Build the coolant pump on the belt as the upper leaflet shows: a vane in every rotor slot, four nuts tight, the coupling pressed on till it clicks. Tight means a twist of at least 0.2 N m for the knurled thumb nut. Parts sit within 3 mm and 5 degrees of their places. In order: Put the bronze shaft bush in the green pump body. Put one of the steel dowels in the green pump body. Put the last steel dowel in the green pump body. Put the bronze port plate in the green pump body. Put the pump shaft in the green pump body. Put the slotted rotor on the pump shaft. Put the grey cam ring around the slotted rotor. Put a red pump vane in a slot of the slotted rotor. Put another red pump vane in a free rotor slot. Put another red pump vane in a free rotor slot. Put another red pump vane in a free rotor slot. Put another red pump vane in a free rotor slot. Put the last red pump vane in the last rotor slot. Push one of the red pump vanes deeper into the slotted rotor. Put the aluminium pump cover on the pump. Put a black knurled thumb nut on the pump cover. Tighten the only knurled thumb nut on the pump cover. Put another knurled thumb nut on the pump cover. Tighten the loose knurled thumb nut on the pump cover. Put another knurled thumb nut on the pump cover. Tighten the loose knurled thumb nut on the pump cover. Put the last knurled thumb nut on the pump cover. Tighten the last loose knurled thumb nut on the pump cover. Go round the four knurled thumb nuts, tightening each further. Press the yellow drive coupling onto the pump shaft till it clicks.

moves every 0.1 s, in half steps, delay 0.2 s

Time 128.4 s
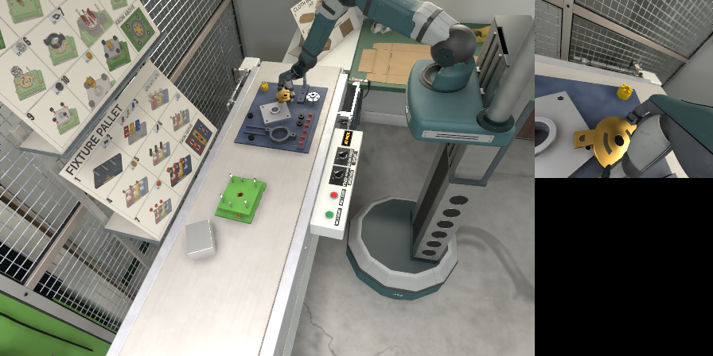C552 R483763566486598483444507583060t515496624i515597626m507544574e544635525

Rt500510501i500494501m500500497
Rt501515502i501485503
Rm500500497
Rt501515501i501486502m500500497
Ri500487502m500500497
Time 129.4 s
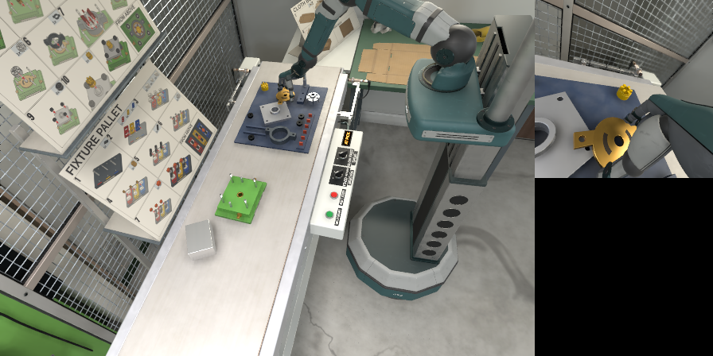C552 R483763566486598483444507583056t515499625i516595627m507544567e544635525

R491450484502496500500t501516501m500500497
R474456451503488503500t500511500m500501498
R460472417505480503500t500505499i500498499m500501498
R453488401505478503500t499493499i499518497m500499508
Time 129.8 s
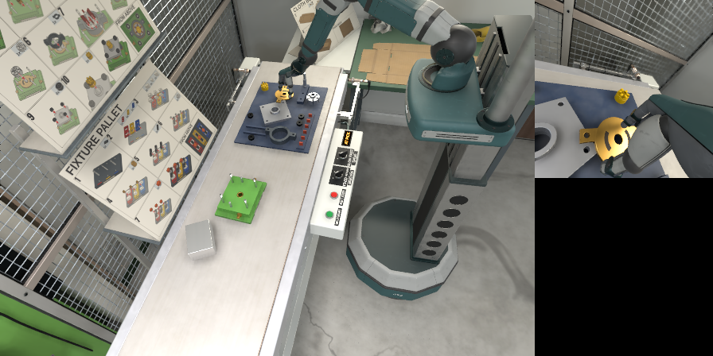C552 R482756563486598483442506581035t516513626i516582629m507544564e544628522

R467496431503484503500t499499499i499517497m500499511
R486500470t500503499
Rt500504499i500505498
Rt500505499i500504498
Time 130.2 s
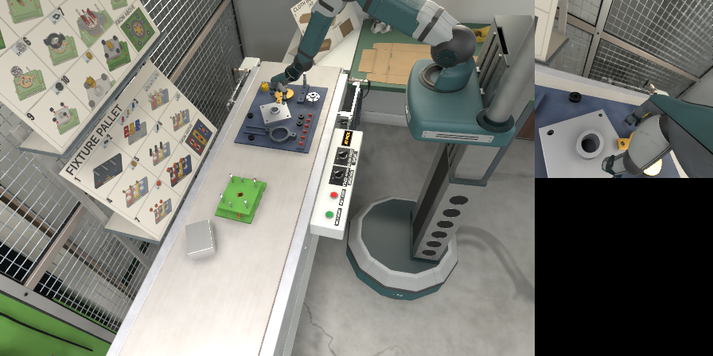C552 R475754548486598485432502574041t515512625i515593627m507543572e541625515

R500500500t500504500i500504498
Rt500502500i500509498
Rt500502501
hold
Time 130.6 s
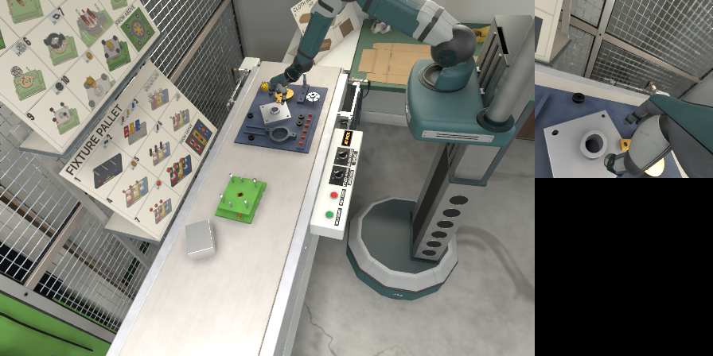C552 R475754548486598485432502574035t515518624i515593627m507544574e541625515

Rt500502500
Rt500502500
Rt500502500
Rt500501500
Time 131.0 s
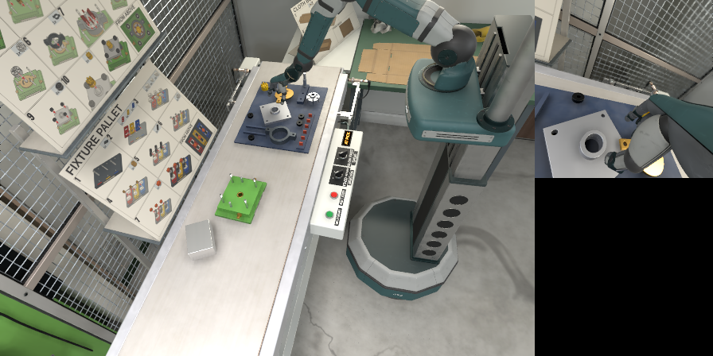C552 R475754548486598485432502574038t515520625i515601625m507544574e541625515

Rt500501500
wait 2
Rt500501499i500496501
Rt500499500i500498500
Rt500501500i500497500
Rt499500500i500501499
Rt500501500i500502499
